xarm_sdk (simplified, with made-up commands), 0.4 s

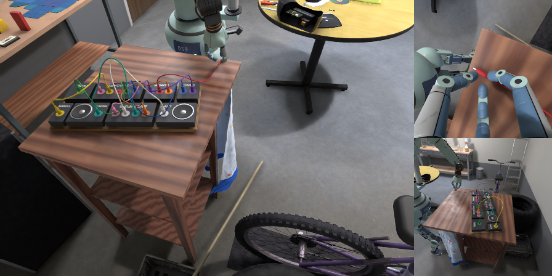R 277 236 906, -27 6 -96, 94 -21 -28, 21, tips 0 -18 147, 16 9 147, -16 9 147. Base. Camera 1146 456 1478, -60 -21 -77, -27 96 -5
arm.set_servo_cartesian([276.6, 236.1, 906.2, -163.9, -0.1, 77.0])
arm.set_gripper_position(123)
arm.move_thumb(0.0, -18.4, 146.8)
arm.move_index(15.8, 8.9, 146.5)
arm.move_middle(-15.9, 9.2, 146.8)
base.move(0.0, 0.0, 0.0)

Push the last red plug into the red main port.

arm.set_servo_cartesian([273.9, 236.6, 889.0, -163.8, -0.2, 77.0])
arm.set_gripper_position(125)
arm.move_thumb(0.0, -18.8, 146.9)
arm.move_index(16.1, 8.8, 146.3)
arm.move_middle(-15.6, 9.6, 146.8)
base.move(-0.2, -0.1, 0.0)
